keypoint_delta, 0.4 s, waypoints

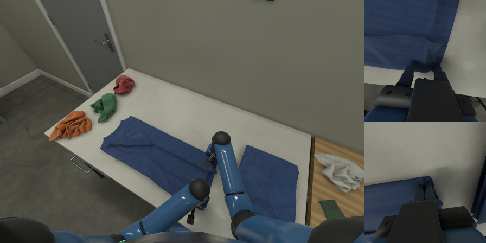R 168 818 366, 0 100 0, 87 0 -49, 8. L 59 819 163, -1 100 0, 87 0 -50, 50. Base. Head 0 52. Camera 1655, 0 79 62, 100 0 0

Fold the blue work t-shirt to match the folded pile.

R500503500503501498496501502 L494503502486500511520501491 B500500500 E498501
